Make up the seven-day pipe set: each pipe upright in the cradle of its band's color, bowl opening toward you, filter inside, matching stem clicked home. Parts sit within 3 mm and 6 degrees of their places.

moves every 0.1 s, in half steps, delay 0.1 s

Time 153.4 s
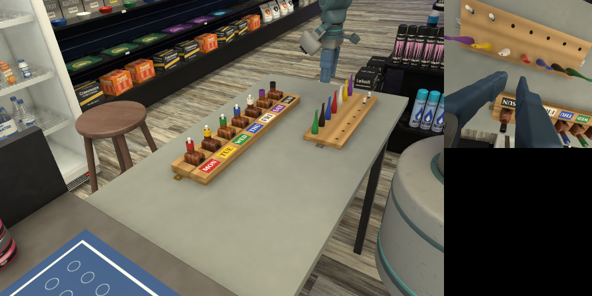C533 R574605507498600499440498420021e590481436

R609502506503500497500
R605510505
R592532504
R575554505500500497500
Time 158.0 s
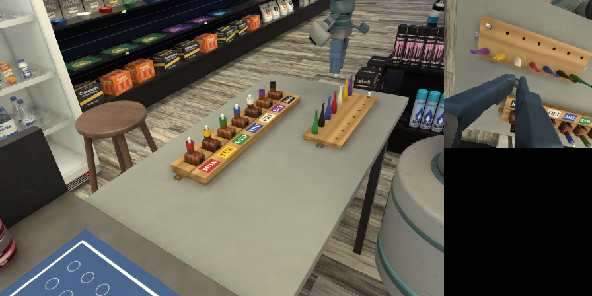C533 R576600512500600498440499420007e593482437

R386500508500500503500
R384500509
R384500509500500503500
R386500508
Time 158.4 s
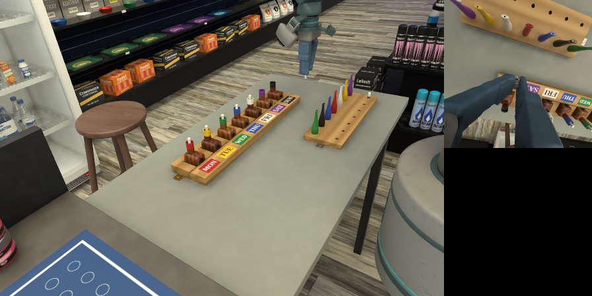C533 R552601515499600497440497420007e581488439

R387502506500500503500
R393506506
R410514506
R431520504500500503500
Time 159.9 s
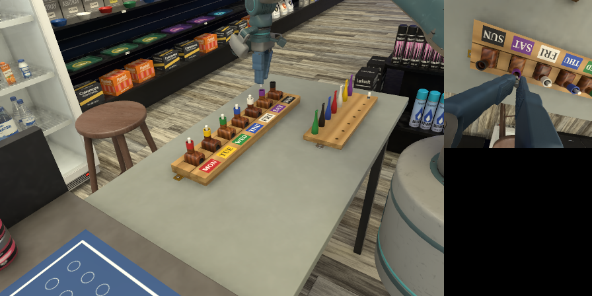C533 R517607518497600497440496420007e563505444

hold
R503506497
R503514494499500501500
R501520496
R500518497
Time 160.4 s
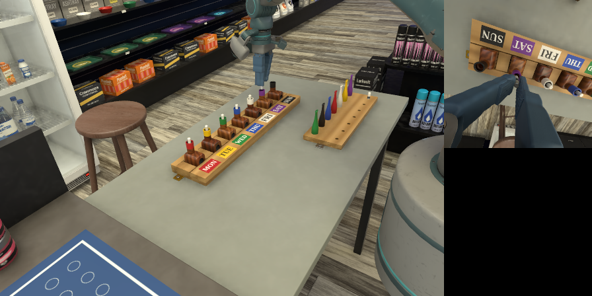C533 R518609518497600496440495420007e563506445

R500518497
R501516496500500500510
R501508496500500500509
R500500497
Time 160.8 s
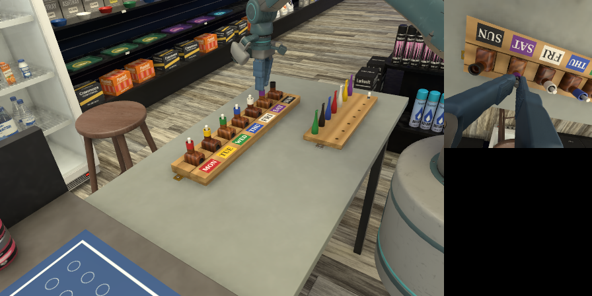C533 R518613518497600496440495420007e563508446

hold
hold
hold
hold
R500484497
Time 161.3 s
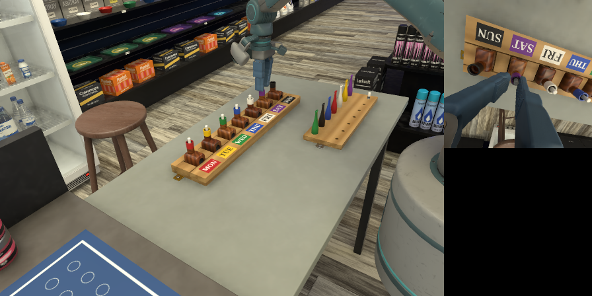C533 R517613518497600496440495420016e562508446

R504470496501500501505
R530460495
R561462497501500499500
R588474500
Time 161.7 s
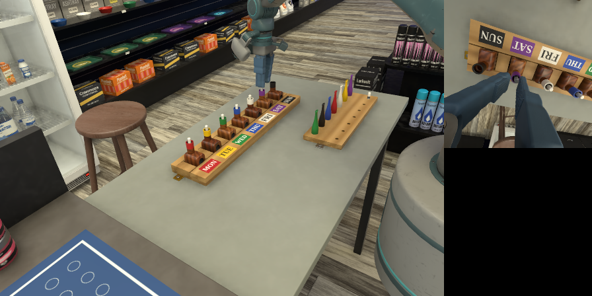C533 R520609517496600496440495420018e564504444

R600488501
R608496502
R606498501501500499500
R606498501
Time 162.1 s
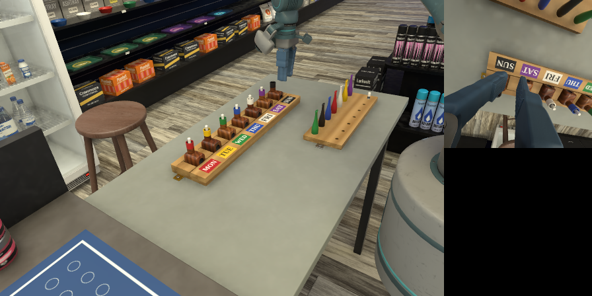C533 R540606518497600497440495420021e575495443

R608496499
R608496499501500496500
R606496501
R606496501
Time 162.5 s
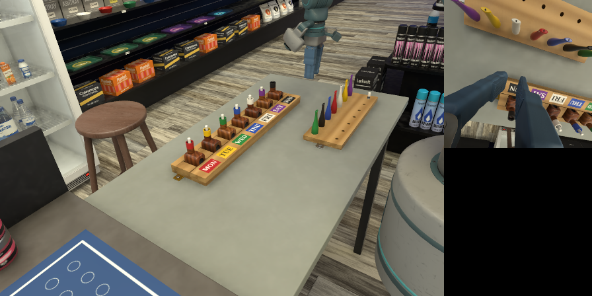C533 R563606519497600498440497420021e586490442

R606496501501500499500
R608496499
R606498498
R605502499503500497500
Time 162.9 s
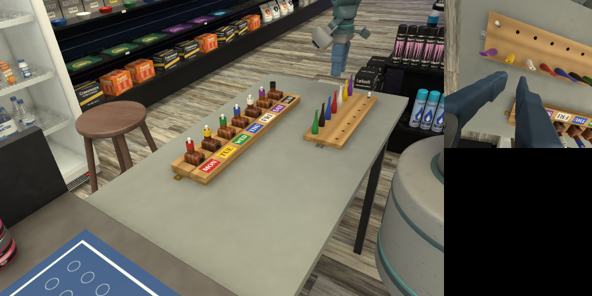C533 R586606519498600499440498420021e597487442

R600512501
R588534500
R571554501500500497500
R544562500
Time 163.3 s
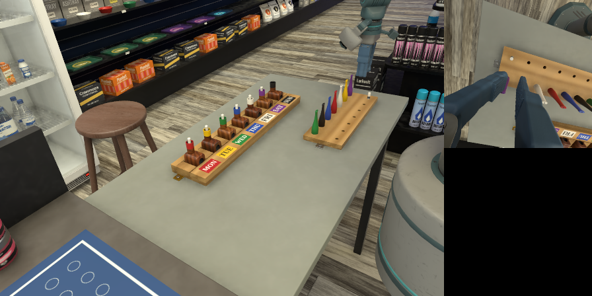C533 R607609520499600500441499420021e608488444

R521556498
R507540496
R501522496
R500508497
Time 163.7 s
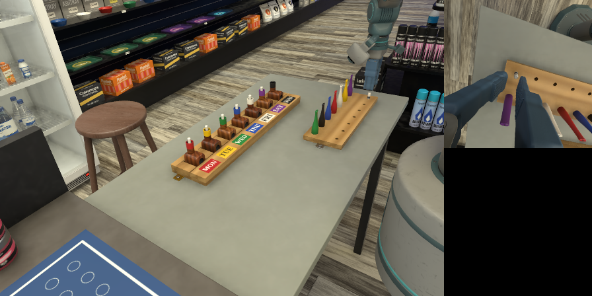C533 R613622520499600499441499420021e611494448

hold
hold
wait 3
R498496496
hold
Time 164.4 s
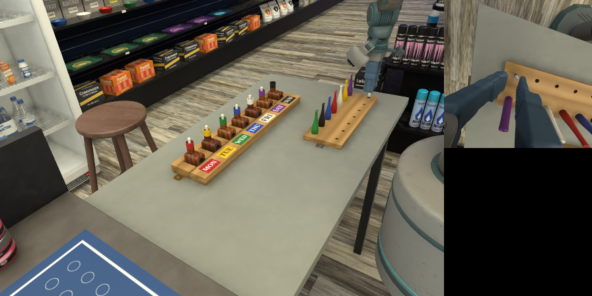C533 R613623520500600500441500420021e611495449

hold
hold
R499508499
R497518497
R497526497
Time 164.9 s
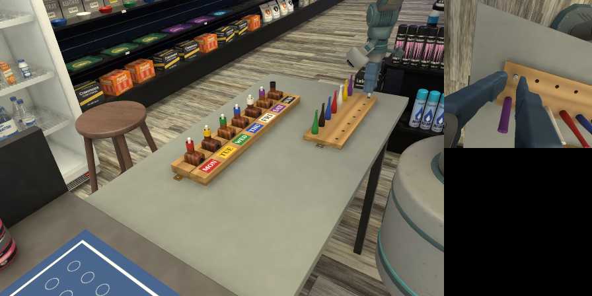C533 R613624520500600500441499420021e611495449

R500526497
R501518499
R501508499
hold
